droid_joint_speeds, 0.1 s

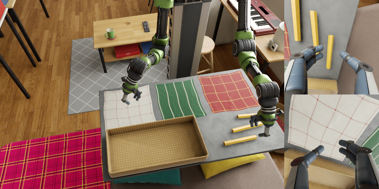R joints 31 3 117 -18 -85 -155, 438 -475 110, 0 1 -100, -49 87 1, 38, tips 0 -28 145, 12 26 147, -12 27 147. L joints -9 37 66 -9 -65 -167, 743 125 111, -1 0 -100, 100 5 -1, 42, tips 0 30 145, 12 -29 146, -12 -29 146. Torso joints 606. Base. Camera 1224 -481 1115, -63 5 -78, 15 99 -5

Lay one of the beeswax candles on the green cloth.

[0.00, 0.00, 0.00, 0.00, 0.00, 0.00, 0.70, 0.000, 0.000, 0.000, 0.000, 0.000, 0.000, 0.000, 0.000, 0.000, -0.21, 0.03, -0.28, -0.17, 0.20, 0.28, 0.70, 0.000, 0.000, 0.000, 0.000, 0.013, -0.005, 0.000, 0.013, -0.005, 0.000, 0.000, 0.000, 0.00]
